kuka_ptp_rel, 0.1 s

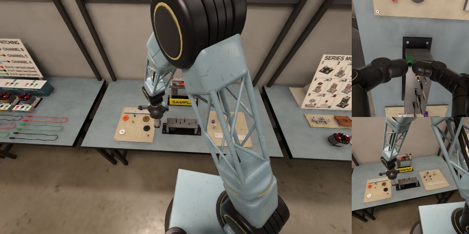R joints -48 33 -4 117 0 26 38, 489 406 1026, 7 1 -100, 99 12 8, 5, tips 0 -16 158, 30 104 173, 0 12 160, -30 96 176. Torso joints 651. Base. Camera 11 216 1791, 56 10 -82, 17 -99 0

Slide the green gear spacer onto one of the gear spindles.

PTP_REL {A1 1.62, A2 -1.21, A3 -0.34, A4 0.90, A5 -0.50, A6 0.78, A7 -1.62}
GRIP(0.0)
